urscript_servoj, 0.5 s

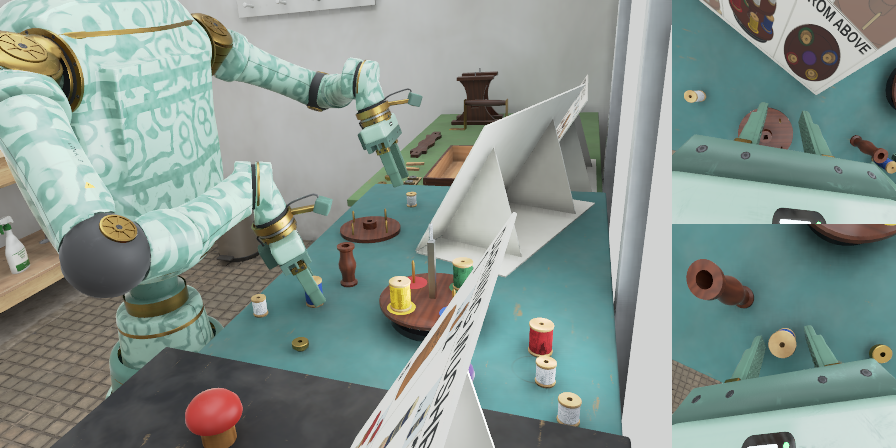R joints 57 32 -88 120 62 -94 -93, 377 -57 29, 30 19 -93, 52 -86 0, 55. L joints 51 51 -52 121 87 -113 -87, 467 242 133, 33 0 -95, -1 -100 0, 44. Torso joints 339. Base. Camera 709 -816 472, -32 87 -37, 95 31 -9
servoj([0.9999, 0.5610, -1.5395, 2.1016, 1.0812, -1.6410, -1.6288]) # right
rq_move(127) # right
servoj([0.8949, 0.8835, -0.9114, 2.1083, 1.5243, -1.9754, -1.5263]) # left
rq_move(152) # left
set_torso([0.339])
set_base([0.000, 0.000, 0.0000])

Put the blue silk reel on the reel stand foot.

servoj([1.0281, 0.5634, -1.5287, 2.1315, 1.1301, -1.6793, -1.6044]) # right
rq_move(190) # right
